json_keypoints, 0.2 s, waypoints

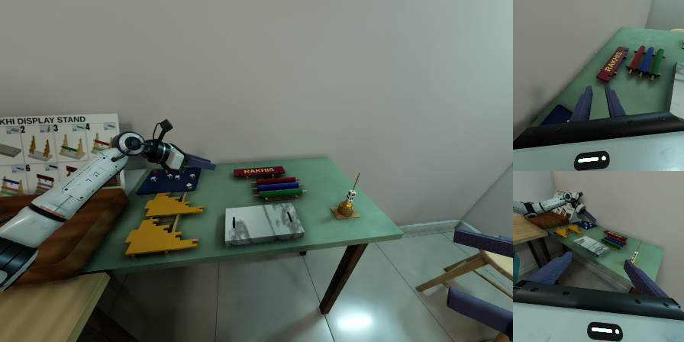R 359 -233 184, 51 80 -33, 84 -55 -4, 128. L 659 330 95, 69 -45 -57, -55 -84 0, 30. Base. Head 14 33. Camera 157 22 431, 81 20 -54, 24 -97 0
{"right": {"points": [298.0, -328.4, 223.4, 296.9, -192.1, 187.6, 420.6, -273.1, 181.0]}, "left": {"points": [576.2, 383.5, 163.7, 645.1, 308.6, 95.3, 672.6, 350.8, 95.4]}, "base": [0.0, 0.0, 0.000], "head": [0.244, 0.575]}

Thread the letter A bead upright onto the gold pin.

{"right": {"points": [297.8, -328.5, 224.2, 296.8, -192.2, 188.4, 420.4, -273.3, 181.8]}, "left": {"points": [571.1, 449.7, 132.5, 655.1, 388.4, 67.5, 674.0, 435.1, 67.4]}, "head": [0.243, 0.574]}
